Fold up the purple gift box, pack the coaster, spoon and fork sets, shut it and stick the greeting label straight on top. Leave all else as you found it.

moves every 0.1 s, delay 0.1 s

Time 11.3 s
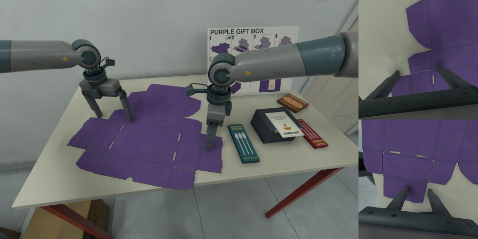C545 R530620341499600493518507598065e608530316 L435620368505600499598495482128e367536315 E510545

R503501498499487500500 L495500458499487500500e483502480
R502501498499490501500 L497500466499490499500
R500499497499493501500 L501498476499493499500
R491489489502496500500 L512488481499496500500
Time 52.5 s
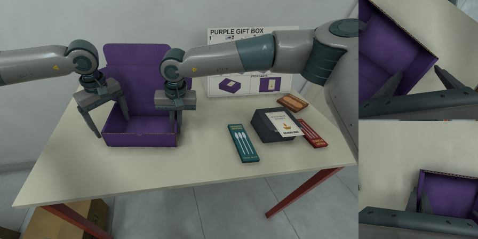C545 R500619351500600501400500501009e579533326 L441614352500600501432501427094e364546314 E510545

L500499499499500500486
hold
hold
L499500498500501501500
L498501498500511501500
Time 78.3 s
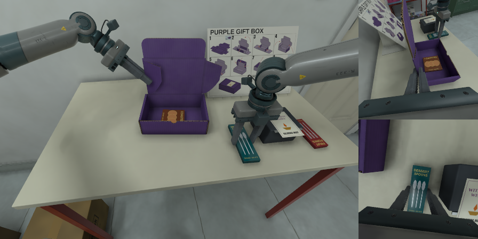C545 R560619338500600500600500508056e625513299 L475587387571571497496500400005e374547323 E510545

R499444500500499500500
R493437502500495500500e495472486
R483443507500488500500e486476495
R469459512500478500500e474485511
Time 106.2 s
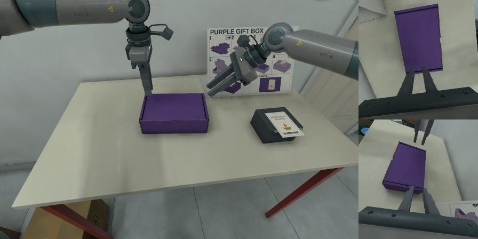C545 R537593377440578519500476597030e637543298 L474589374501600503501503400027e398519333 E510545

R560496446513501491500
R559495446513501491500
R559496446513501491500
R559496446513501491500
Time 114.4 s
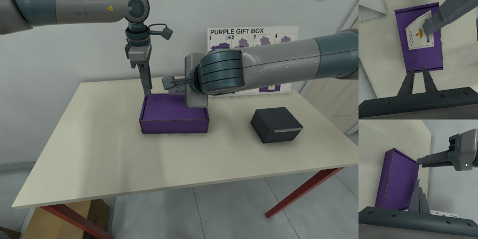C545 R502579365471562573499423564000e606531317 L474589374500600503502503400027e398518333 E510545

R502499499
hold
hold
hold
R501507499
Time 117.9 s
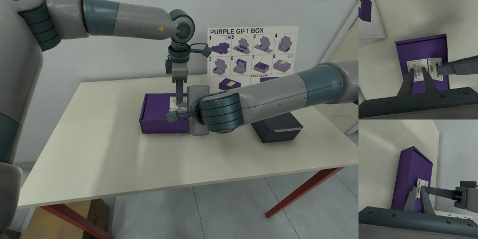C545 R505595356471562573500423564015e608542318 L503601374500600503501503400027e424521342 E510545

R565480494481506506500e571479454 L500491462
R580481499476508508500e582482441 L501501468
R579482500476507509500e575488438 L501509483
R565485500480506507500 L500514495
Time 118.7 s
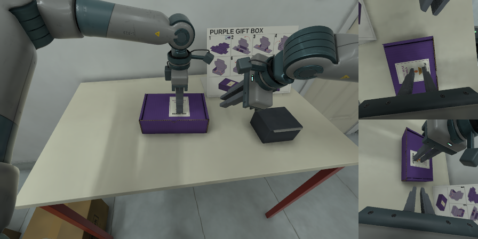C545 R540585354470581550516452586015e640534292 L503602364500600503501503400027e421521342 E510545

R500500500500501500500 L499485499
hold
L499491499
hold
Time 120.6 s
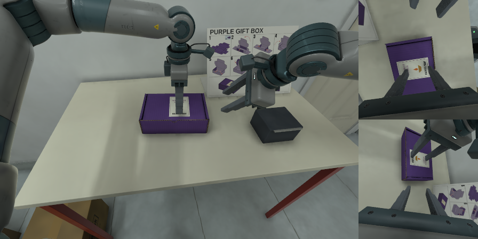C545 R540585354470581550517453587055e640534292 L501598364500600503501503400067e421519341 E510545

R499488499500500500537 L452471503e459489483
R499491499 L443465503
L440464503500500500500
L448468503
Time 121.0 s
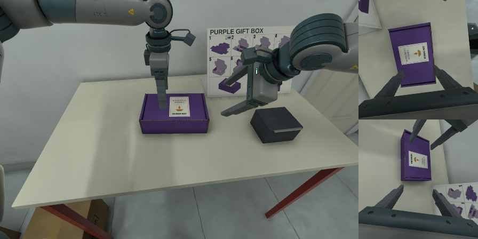C545 R540582354470581550516453587100e640533292 L486588365500600503502503400100e408516336 E510545

L458475502
L474484501
hold
hold
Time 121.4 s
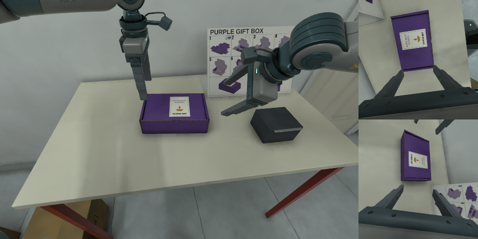C545 R540582354470581550517453587100e640532292 L473580366500600503501503400100e395514329 E510545

hold
hold
hold
hold
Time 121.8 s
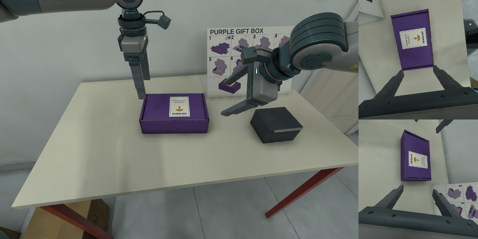C545 R540582354470581550517453587100e640532292 L473580366500600502501502400100e395514329 E510545

hold
hold
hold
hold
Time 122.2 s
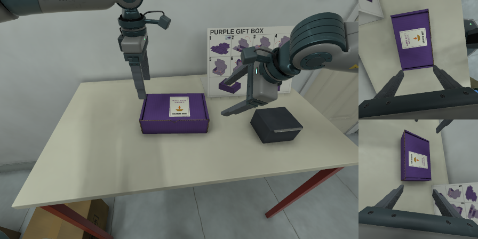C545 R540582354470581550517453587100e640532292 L473580367500600503501503400100e395514329 E510545

hold
hold
hold
hold
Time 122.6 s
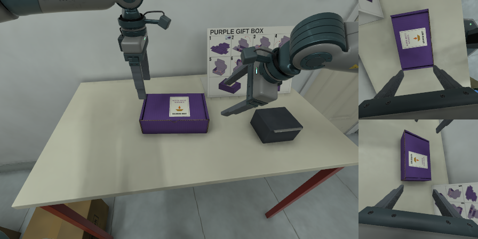C545 R540582354470581550517453587100e640532292 L473580367500600503501503400100e395514329 E510545

done
